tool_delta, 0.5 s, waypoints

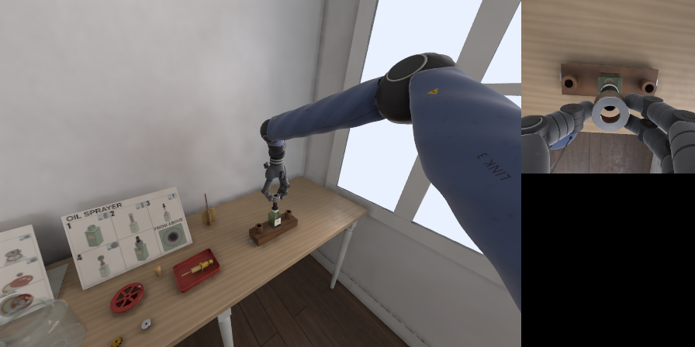R 71 485 730, 0 100 0, 83 0 56, 37, tips 0 -29 176, 15 30 177, -15 30 178. Base. Camera 716, 0 44 90, 100 0 0

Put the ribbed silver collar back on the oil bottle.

R500499539500500500485t500510497i500491498m500491498 B500500500
